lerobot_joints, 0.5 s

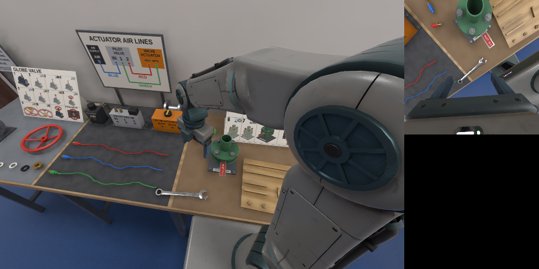R joints -61 5 -23 120 3 56 69, 352 236 270, -1 0 -100, -54 -84 0, 90. Torso joints 534. Base. Camera 1 162 741, 65 10 -75, 14 -99 0
{"j1.pos": -61.0, "j2.pos": 4.6, "j3.pos": -23.3, "j4.pos": 120.0, "j5.pos": 2.6, "j6.pos": 56.1, "j7.pos": 69.2, "grip.pos": 81, "t1.pos": 534.3, "forward.pos": 0.0, "left.pos": 0.0, "turn_left.pos": 0.0}

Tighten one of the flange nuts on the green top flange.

{"done": true}
